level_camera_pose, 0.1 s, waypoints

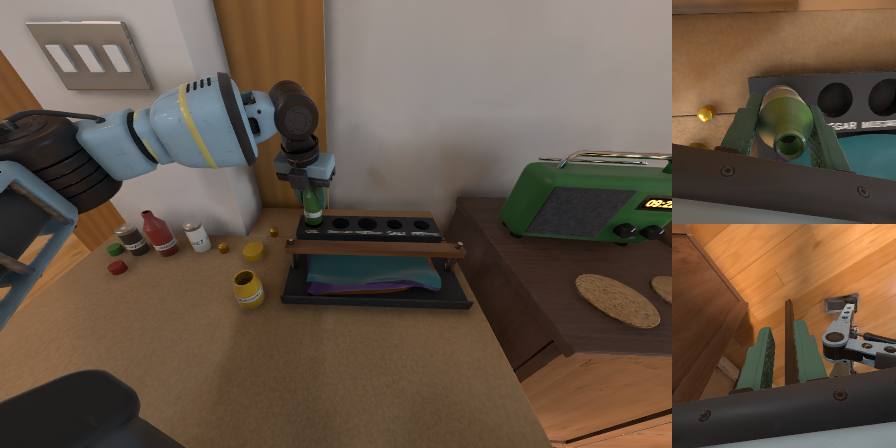R 435 310 -155, 0 100 1, -37 1 -93, 20. L -55 279 444, 7 97 24, 96 0 -29, 41. Base. Head 22 38. Camera 372, 0 62 79, 100 0 0
R609577211500600501463501407020 L486570361507597524596500471041 B500500500 E500500

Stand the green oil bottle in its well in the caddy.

L487571360507597524596500471035 E499500
